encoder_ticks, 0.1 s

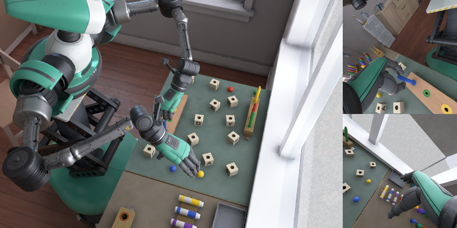R joints 110 68 -82 112 72 -76 44, 562 -266 235, 0 -1 -100, 100 0 0, 96, tips 15 -12 123, 21 106 124, 4 106 125, -13 107 122, -28 104 102. L joints 114 31 -105 99 130 -60 -63, 436 -20 125, 0 1 -100, 45 89 1, 23, tips 14 -28 124, 24 -66 126, 6 -66 125, -10 -40 66, -21 -39 60. Torso joints 164. Base. Camera 708 -805 1157, -19 60 -78, 95 31 1
3304,2826,1119,3317,2872,1182,2551,96,15,-12,123,21,106,124,4,106,125,-13,107,122,-28,104,102,3346,2402,859,3172,3532,1370,1334,23,14,-28,124,24,-66,126,6,-66,125,-10,-40,66,-21,-39,60,164,0,0,2048

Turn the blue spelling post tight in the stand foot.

3302,2826,1117,3316,2870,1184,2551,96,15,-12,123,21,106,124,4,106,125,-13,107,122,-28,104,102,3436,2457,765,3303,3419,1579,1672,23,14,-27,124,24,-65,126,6,-66,125,-10,-40,66,-21,-39,60,165,0,0,2048
